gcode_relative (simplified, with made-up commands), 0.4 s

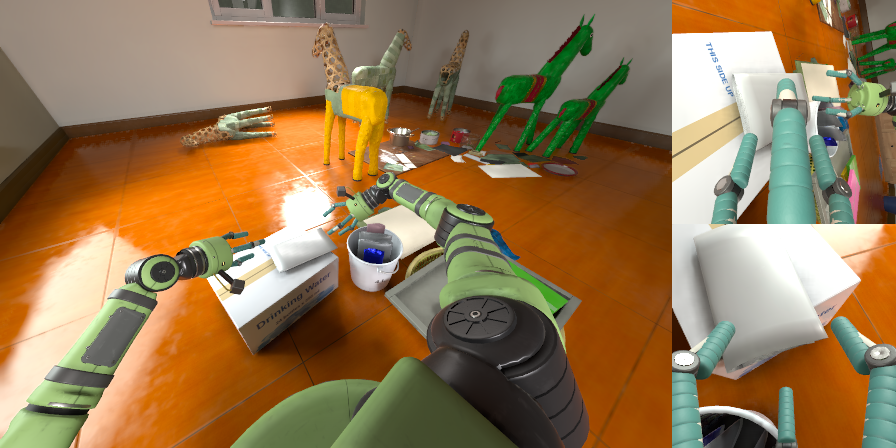R 545 -445 214, 45 64 -63, 87 -16 46, 86. L 585 -192 275, 27 -86 -44, 13 -42 90, 57. Head -43 39. Camera 112 -59 703, 56 -53 -63, -68 -73 0

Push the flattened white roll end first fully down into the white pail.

T1 G91 G1 X6.7 Y8.1 Z-5.2 A2.7 B2.6 C-2.4 S85.5
T2 G91 G1 X0.0 Y-0.1 Z0.0
